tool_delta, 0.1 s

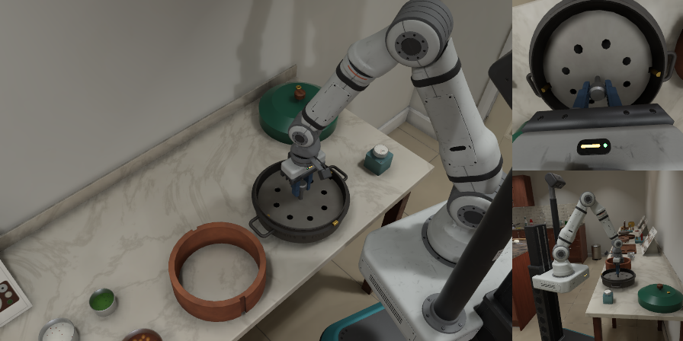R 117 1039 851, 1 100 0, -81 1 -59, 28. Base. Camera 1128, 0 75 66, 100 0 0

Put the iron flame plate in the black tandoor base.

R500500501500500500474 B500500500
